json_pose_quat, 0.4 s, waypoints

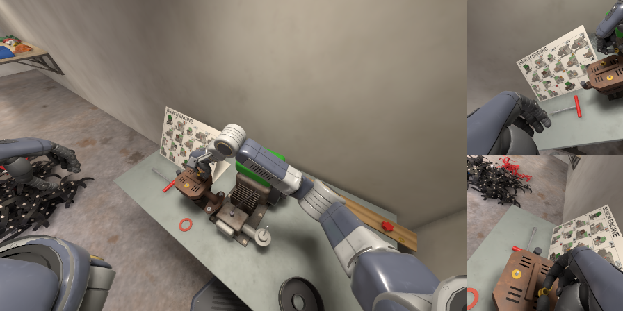R 443 160 251, -14 11 -98, 63 78 -1, 2, tips 18 34 107, 19 57 109, 7 44 67, -10 41 60, -22 40 54. L 297 436 412, 0 -1 -100, -99 17 0, 35, tips 15 -22 124, 21 -72 126, 4 -72 125, -13 -73 121, -28 -74 110. Base. Head 5 47. Camera 112 9 722, 68 5 -73, 8 -100 0
{"right": {"position": [0.443, 0.160, 0.251], "rotation": [0.085, -0.330, -0.940, -0.026], "gripper": 0.002, "thumb": [0.018, 0.034, 0.107], "index": [0.019, 0.057, 0.109], "middle": [0.007, 0.044, 0.067], "ring": [-0.010, 0.041, 0.060], "little": [-0.022, 0.040, 0.054]}, "left": {"position": [0.297, 0.436, 0.412], "rotation": [0.003, 0.645, -0.765, 0.002], "gripper": 0.035, "thumb": [0.015, -0.022, 0.124], "index": [0.021, -0.072, 0.126], "middle": [0.004, -0.072, 0.125], "ring": [-0.013, -0.073, 0.121], "little": [-0.028, -0.074, 0.110]}, "base": [0.000, 0.000, 0.000], "head": [0.080, 0.821]}

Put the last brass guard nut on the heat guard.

{"right": {"position": [0.432, 0.221, 0.220], "rotation": [0.087, -0.278, -0.956, -0.026], "gripper": 0.000, "thumb": [0.018, 0.038, 0.105], "index": [0.020, 0.052, 0.106], "middle": [0.007, 0.044, 0.065], "ring": [-0.010, 0.042, 0.058], "little": [-0.021, 0.041, 0.052]}, "left": {"thumb": [0.015, -0.021, 0.125], "little": [-0.029, -0.074, 0.109]}}
